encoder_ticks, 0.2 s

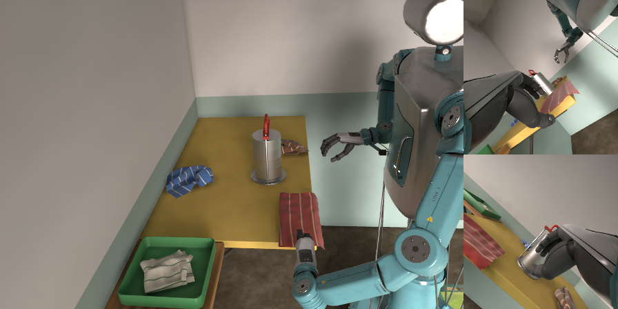R joints 2 70 -74 135 105 68 -68, 308 -232 121, 66 10 -74, 74 11 67, 30, tips 15 24 124, 21 68 125, 4 69 125. L joints 30 39 -47 55 -34 76 59, 414 194 35, 8 -73 -68, -7 68 -73, 50, tips 15 -15 124, 21 -79 126, 4 -80 125. Torso joints 347. Base. Camera 449 1076 865, 15 -86 -48, -99 -13 -8
2067,2844,1207,3582,3244,2823,1272,30,15,24,124,21,68,125,4,69,125,2391,2491,1513,2674,1659,2910,2723,50,15,-15,124,21,-79,126,4,-80,125,347,0,0,2048

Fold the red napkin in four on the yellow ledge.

2067,2844,1207,3581,3243,2823,1273,30,15,24,124,21,69,125,4,69,125,2421,2424,1503,2567,1653,2958,2683,46,15,-17,124,21,-76,126,4,-77,125,347,0,0,2048
